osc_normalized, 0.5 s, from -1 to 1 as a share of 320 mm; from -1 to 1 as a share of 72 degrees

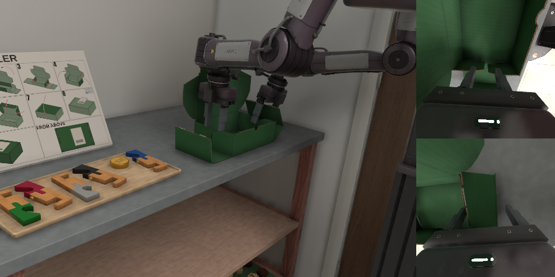R 457 -166 59, 21 12 -97, -1 -99 -13, 92. L 461 95 83, 2 0 -100, -100 1 -2, 44. Base. Camera -249 976 422, 60 -73 -32, -75 -66 8

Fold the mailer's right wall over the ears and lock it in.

[-0.010, 0.080, 0.045, 0.113, -0.140, -0.033, -0.67, 0.000, 0.000, 0.000, 0.000, 0.000, 0.000, 0.17, 0.000, 0.000, 0.000]
